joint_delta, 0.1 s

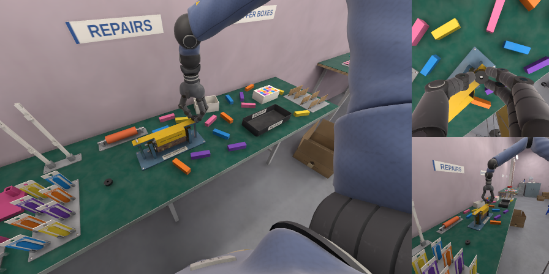R joints 134 29 -140 114 -52 25 -62, 713 -198 914, 0 0 -100, -66 -75 0, 19, tips 0 -22 176, 15 20 177, -15 20 177. Torso joints 553. Base. Camera 132 -35 1371, 66 -26 -71, -36 -93 0

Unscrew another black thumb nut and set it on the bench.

R516486473506530502250485t500519493i500486495m500485495 B500500500
